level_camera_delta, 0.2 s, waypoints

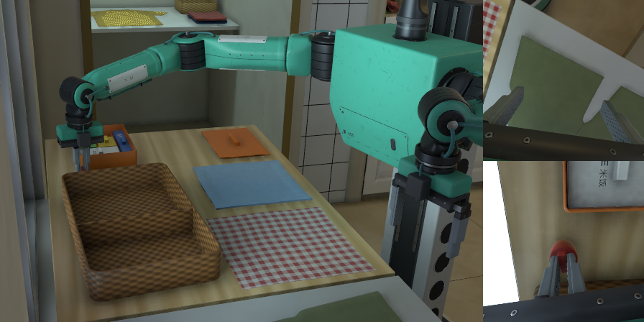R -394 680 1484, -1 100 0, 88 1 48, 11. L 322 502 886, 0 100 0, 56 0 -83, 110. Base. Camera 1490, 2 40 92, 100 -4 0

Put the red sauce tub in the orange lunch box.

R500471501500500500489 L500500500
